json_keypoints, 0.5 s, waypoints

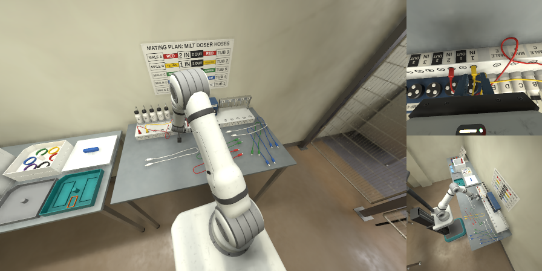R 718 88 95, 73 -5 -68, 7 100 0, 28. Base. Head -17 47. Camera 0 127 747, 65 -20 -73, -29 -96 0
{"arm": {"points": [629.8, 93.2, 176.7, 716.1, 63.7, 95.1, 719.4, 111.3, 95.3]}, "base": [0.0, 0.0, 0.000], "head": [-0.299, 0.821]}

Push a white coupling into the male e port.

{"arm": {"points": [570.3, 114.9, 258.6, 642.7, 99.7, 161.2, 654.2, 144.0, 174.4]}, "head": [-0.298, 0.818]}
